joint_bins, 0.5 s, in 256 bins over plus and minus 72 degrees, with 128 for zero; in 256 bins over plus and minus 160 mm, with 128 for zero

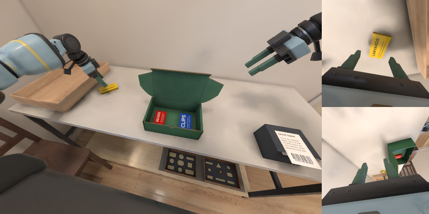R joints 131 32 -76 50 113 -94 -65, 672 -234 225, 4 54 -84, -100 3 -3, 47. L joints 126 54 -93 60 103 -76 -39, 653 457 75, 22 -21 -95, 70 71 1, 82. Torso joints 311. Base. Camera 220 17 429, 65 15 -74, 22 -98 0

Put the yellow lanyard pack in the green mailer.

128 128 128 128 128 128 128 109 123 124 129 122 128 131 125 185 128 128 128 128
